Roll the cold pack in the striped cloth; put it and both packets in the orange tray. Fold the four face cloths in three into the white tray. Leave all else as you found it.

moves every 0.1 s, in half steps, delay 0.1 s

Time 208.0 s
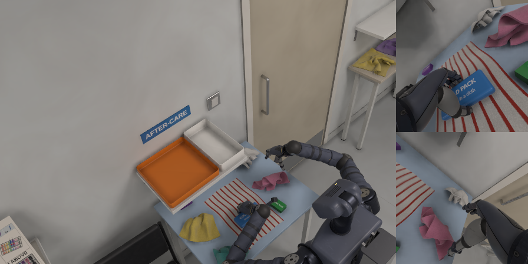C545 R558900567500600500437500577096t515488623i521606624m504606625r487607622l472604602e644891551 L516936512495600507560508420065t514493625i521413625m504412625r488413622l472417609e487906424

Lt501501500i500497500m500498500r500498500l500497500
Lt501502500i500496500m500496500r500496500l500496500
Lt500503500i500496500m500496500r500495500l500496500
Lt500505500i500496500m500496500r500497500l500493499
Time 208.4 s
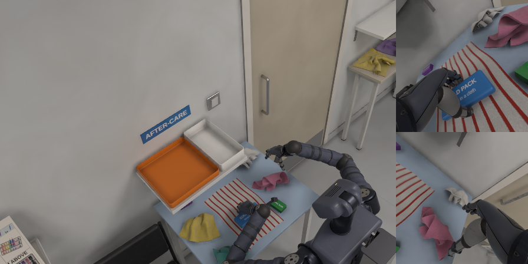C545 R558900567500600500437500577096t515488623i521606624m504606625r487607622l472604602e644891551 L516936512495600507560508420072t515496625i521409625m504409625r488409622l472413609e487906424

Lt500503500i500499500m500499500r500499500
Lt500501500i500501500m500501500
Lt500499500i500502500
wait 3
R500502494t500501500i500499500m500499500r500499500l500499500 L500496500
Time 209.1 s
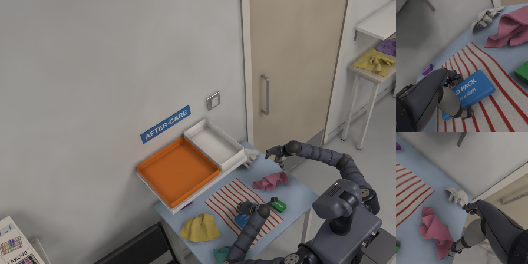C545 R558900567500600500437500577096t515488623i521606624m504606625r487607622l472604602e644891551 L516936512495600507560508420075t515499625i521408625m504408625r488407622l472407608e487906424

R503506488t500503501i500497501m500496500r500496500l500498501 L500490498
R503510480t500509502i500494501m500495500r500497500 L500482498
R504512472t500505501r500497500l500499501 L500476498498500500500
R502516464t500504501m500500501r500497500l500497502 L500476498
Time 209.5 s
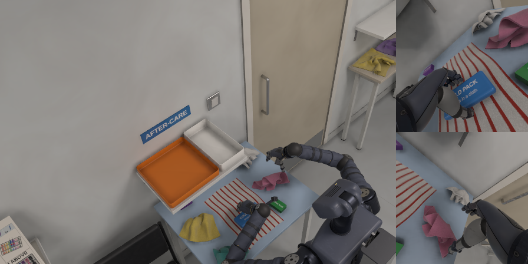C545 R558901564500600500437500578092t515494625i521600626m504602625r488603622l472603603e644892550 L516933512495600507560508420075t515499625i521408625m504408626r488407622l472407608e486906424

R502518462t500508501i500496501m500498500r500494500l500495503 L500480498t500501500r500501500
R501518458t500502500i500497500m500496500l500497501 L498484494t500496500i500502500m500501500
R501518454t500501499i500496499r500495500l500496502 L499488490t500498500m500502500r500502500l500501500
R499520452500500502500t500500499i500498499m500495500l500499501 L497492484500500498500t500495500i500503500
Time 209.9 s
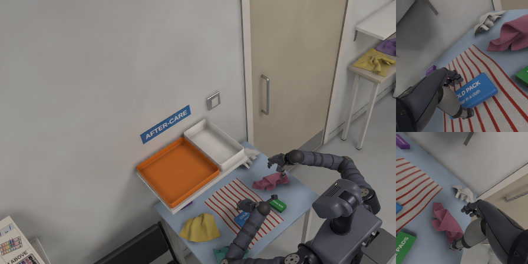C545 R559905555500600500437500577083t515499625i521596626m504599625r488597622l472598606e645894549 L516929511496600506560507420073t515497625i521409625m504409626r488408622l472407608e486904426

R497522450t500502500i500496500m500495500r500495500l501496502 L495492480t500498500m500503500r500503500l500502501
R495522448t500504500m500495500r500496500 L492492473500500498500t500496500i500502500m500501500
R495520446500500502500t500504500i500494500m500495500r500495500l500495502 L490494467500500498500t500489500i500506500m500504500r500504500l501504501
R494522443498500502500m500495500r500496500 L490496463t500499500i500501500m500501500
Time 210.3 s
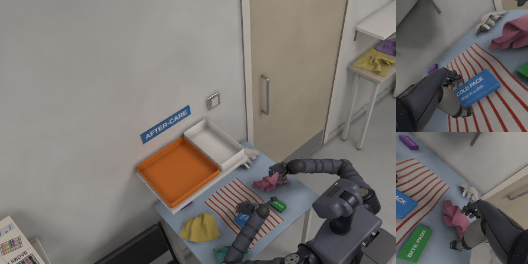C545 R558910544499600500437499578076t515502625i521591625m504593625r488592622l473594607e643898548 L515927506497600506560507420066t515493625i521412625m504411626r488411622l472409609e484903422

R494522443498500502500t500503500i500495500m500495500r500495500l500495501 L490496461500500496500t500491500i500506500m500504500r500504500l500504500
R491524445498500502500t500504500m500495500r500496500l500496501 L490496461t500501500i500502500
R491524445498500504500i500494500m500495500r500495500l500495500 L490498461500500498500t500496500i500503500m500502500r500505500l500504500
R491522447t500503500i500496500m500495500r500496500l500496500 L492498461502500498500t501486498i500508499m500505499l500503500e489488455
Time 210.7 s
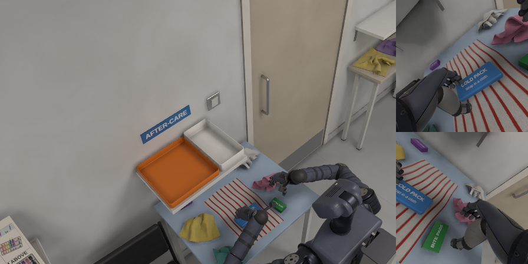C545 R557915532496600499437499578065t515506625i521585625m504587626r488586622l472588609e640903545 L513926498499600507560506420055t515487625i521417625m504415626r488416622l473414609e482903413

R491522449500500502500t500507500i500495500m500495500r500495500l500496500 L494498462502500496500t500497500i500505500m500505500r500505500l500505500
R491522451500500502500t500504500i500496500m500495500r500495500l500496500 L496500464500500496500m500505500l500503500
R489524453498500504500t500507500i500495500m500495500r500495500l500495500 L496502464500500496500t499499500i500501500m500501500r500506500l500505500
R487522453t500504500i500495500m500495500r500495500l500496500 L498504464500500496500t500488498i500506499m500501499
